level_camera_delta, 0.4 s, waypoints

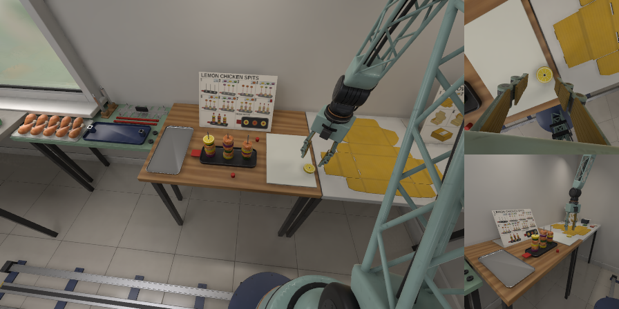R 368 682 534, -2 100 0, 79 1 -62, 70. Camera 787, 0 78 63, 100 0 0

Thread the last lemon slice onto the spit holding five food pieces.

R508523498500500498500
